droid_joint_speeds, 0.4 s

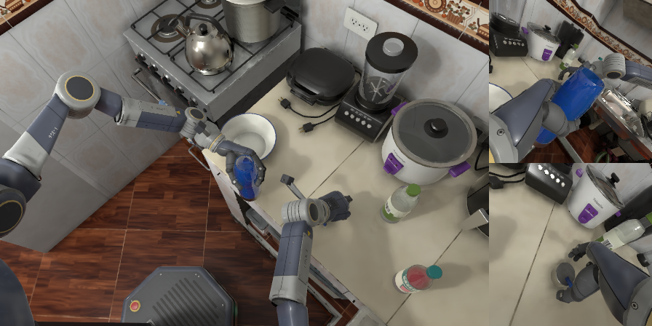R joints 32 65 -94 63 36 -55 64, 649 -209 46, 0 1 -100, 97 -26 0, 76, tips 15 1 124, 24 93 126, 6 92 125, -10 40 66, -22 39 60. L joints 24 80 -131 57 27 49 129, 529 -20 147, -48 -79 -37, -85 52 0, 34, tips 15 -22 123, 21 -71 124, 4 -70 125, -12 -76 121, -27 -82 110. Torso joints 645. Camera 344 -324 1024, 23 37 -90, 71 -69 -10

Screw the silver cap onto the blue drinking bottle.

[-0.04, -0.06, -0.08, -0.13, -0.04, 0.13, 0.06, 0.34, 0.001, 0.017, 0.000, 0.000, -0.015, 0.000, 0.000, -0.017, 0.000, 0.000, 0.000, 0.000, 0.000, 0.000, 0.000, 0.00, 0.00, 0.00, 0.00, 0.00, 0.00, 0.00, 0.80, 0.000, 0.000, 0.000, 0.000, 0.000, 0.000, 0.000, 0.000, 0.000, 0.000, 0.000, 0.000, 0.000, 0.000, 0.000, -0.002]
